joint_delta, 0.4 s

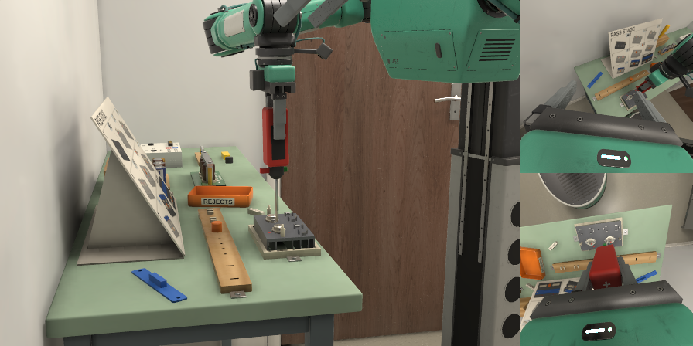R joints 77 9 -84 92 -103 95 -84, 530 75 226, -1 0 -100, 24 97 0, 42. L joints 44 55 -18 108 -90 79 -18, 613 310 422, 45 -61 -65, -80 -60 0, 110. Torso joints 800. Base. Camera 1066 1077 388, -44 -87 -21, -89 45 -1

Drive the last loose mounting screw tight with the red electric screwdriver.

R508461502456502503519490 L500500500501499500500500 B500500500
